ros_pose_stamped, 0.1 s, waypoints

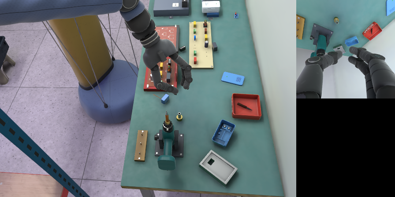R 826 -320 1011, 56 -3 -83, 45 85 27, 16, tips 0 -20 177, 15 19 178, -15 18 178. Base. Camera 1123 -797 1712, -41 43 -80, 81 57 -10
pose: {position: {x: 0.8264, y: -0.3204, z: 1.0115}, orientation: {x: 0.267, y: 0.919, z: 0.066, w: 0.284}}
gripper: {position: 0.0165}
thumb: {thumb_x: 0.0000, thumb_y: -0.0202, thumb_z: 0.1767}
index: {index_x: 0.0152, index_y: 0.0190, index_z: 0.1778}
middle: {middle_x: -0.0152, middle_y: 0.0185, middle_z: 0.1776}
base: {forward: 0.0000, left: 0.0000, turn_left: 0.000}

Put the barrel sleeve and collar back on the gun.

pose: {position: {x: 0.8225, y: -0.3194, z: 0.9614}, orientation: {x: 0.254, y: 0.922, z: 0.104, w: 0.274}}
gripper: {position: 0.0162}
thumb: {thumb_x: 0.0000, thumb_y: -0.0208, thumb_z: 0.1767}
index: {index_x: 0.0152, index_y: 0.0188, index_z: 0.1776}
middle: {middle_x: -0.0152, middle_y: 0.0188, middle_z: 0.1777}
base: {forward: 0.0000, left: -0.0001, turn_left: 0.000}
